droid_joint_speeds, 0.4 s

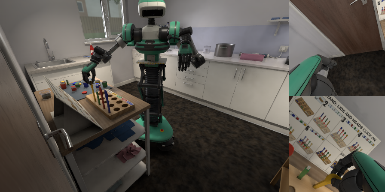R joints 35 43 -28 101 20 -89 57, 548 -322 1031, 3 -2 -100, 84 -54 3, 1, tips 15 39 124, 24 55 125, 6 55 125, -10 42 56, -22 42 51. L joints 19 40 0 132 39 -104 27, 419 267 1128, 0 0 -100, -100 0 0, 96, tips 15 12 123, 21 -106 124, 4 -106 125, -13 -107 122, -28 -104 102. Torso joints 376. Base. Camera 1271 239 1347, -86 -22 -46, -23 97 -3

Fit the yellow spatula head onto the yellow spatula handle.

[-0.04, -0.01, -0.01, -0.03, -0.03, 0.07, 0.02, 1.00, 0.000, 0.000, 0.000, 0.000, 0.000, 0.000, 0.000, 0.000, 0.000, 0.000, 0.000, 0.000, 0.000, 0.000, 0.000, 0.01, 0.00, -0.01, -0.01, 0.00, 0.00, 0.00, 0.00, 0.000, 0.000, 0.000, 0.000, 0.000, 0.000, 0.000, 0.000, 0.000, 0.000, 0.000, 0.000, 0.000, 0.000, 0.000, 0.000, 0.000, 0.000, 0.000]
